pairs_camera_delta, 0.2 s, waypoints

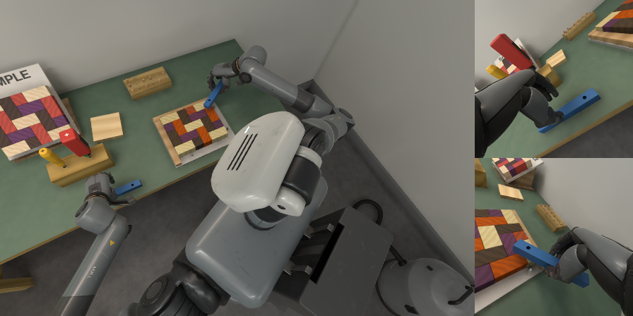R -80 -281 987, -22 49 85, -88 -48 5, 19, tips 17 29 123, 25 65 124, 6 64 124, -13 42 57. L -428 105 827, -16 29 95, 45 87 -19, 33, tips 17 -22 123, 26 -71 125, 6 -71 124, -13 -40 67. Base. Camera 905, 10 -40 -91

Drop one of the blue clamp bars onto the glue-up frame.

R: position x=+4 y=+12 z=-5 rotation rx=+0.2 ry=-4.3 rz=-8.0 grip=-15 thumb thumb_x=+1 thumb_y=+11 thumb_z=-3 index index_x=+0 index_y=-6 index_z=-1 middle middle_x=+0 middle_y=-6 middle_z=-2 ring ring_x=+0 ring_y=-1 ring_z=+0 | L: position x=+0 y=+0 z=+0 grip=+1 thumb thumb_x=+0 thumb_y=-1 thumb_z=+0 index index_x=+0 index_y=+0 index_z=+0 middle middle_x=+0 middle_y=+1 middle_z=+0 ring ring_x=+0 ring_y=+0 ring_z=+0 | base forward=+0 left=+0 turn_left=+0.0
